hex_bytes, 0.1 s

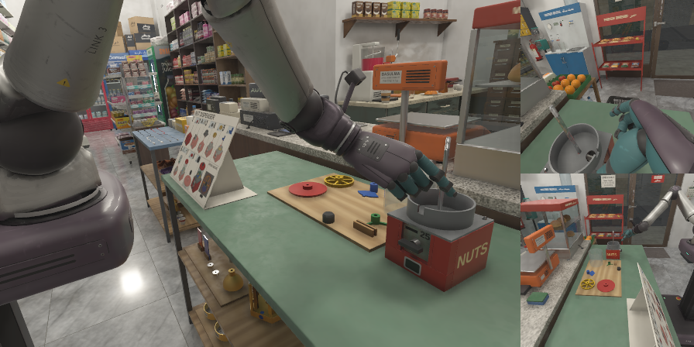R 254 196 493, 62 71 34, 49 -2 -87, 71, tips 15 -12 123, 15 105 123, 6 44 79, -11 41 71, -21 39 65. Base. Camera 391, -2 31 95, 100 7 0

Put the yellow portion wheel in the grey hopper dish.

8107E680380A8017E348C7F78638077FD79280B8008008008068037DC800800800800800800
